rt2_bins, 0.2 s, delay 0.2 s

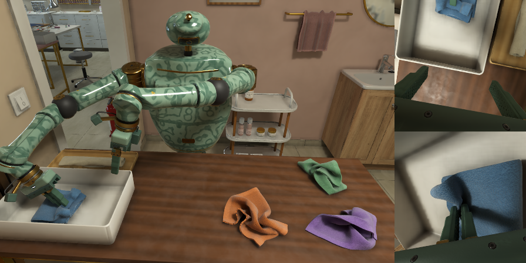R 572 -387 39, -1 52 -86, 0 -86 -52, 6. L 518 -178 195, 0 -26 -97, -100 2 0, 109. Base. Camera 1161 100 686, -86 -5 -51, -6 100 0

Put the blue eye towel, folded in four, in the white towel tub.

0 128 128 128 128 128 128 246 128 128 128 128 128 128 3 128 128 128
